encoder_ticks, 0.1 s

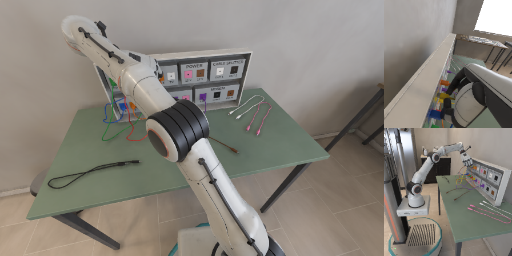R joints -40 37 46 -90 128 84, 689 278 231, 44 0 -90, 1 -100 1, 1, tips 24 50 154, 26 80 157, 9 64 88, -14 61 79, -31 60 72. Torso joints 312. Base. Camera 23 150 582, 71 -7 -70, -10 -100 0
1598,2465,2568,1021,3500,3009,1,24,50,154,26,80,157,9,64,88,-14,61,79,-31,60,72,312,0,0,2048

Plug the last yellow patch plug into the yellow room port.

1600,2471,2560,1021,3500,3007,0,27,67,146,29,63,147,9,64,88,-15,61,79,-31,60,72,313,0,0,2048
